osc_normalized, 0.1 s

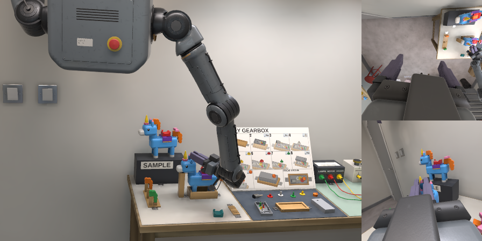R 310 -342 198, 54 81 22, 83 -55 0, 12. L 320 108 591, 0 0 -100, 0 -100 0, 94. Base. Camera -1589 -297 838, 97 1 -25, 3 -100 6

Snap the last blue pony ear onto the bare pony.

[-0.004, 0.004, -0.004, 0.000, 0.000, 0.000, 0.99, 0.000, 0.000, 0.000, 0.000, 0.000, 0.000, -1.00, 0.000, 0.000, 0.000]
